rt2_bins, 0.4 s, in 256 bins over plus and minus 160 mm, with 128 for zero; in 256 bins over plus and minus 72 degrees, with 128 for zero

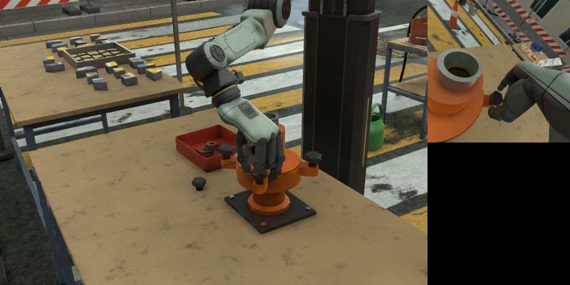R 725 273 942, 1 0 -100, -2 100 0, 30, tips 20 22 149, 20 90 150, 8 52 90, -13 48 80. Base. Camera 1483 853 1440, -66 -62 -41, -67 74 -5

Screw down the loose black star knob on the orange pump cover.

0 128 128 128 128 128 128 242 128 138 128 129 118 128 128 128 128 128 128 128 128 128 128
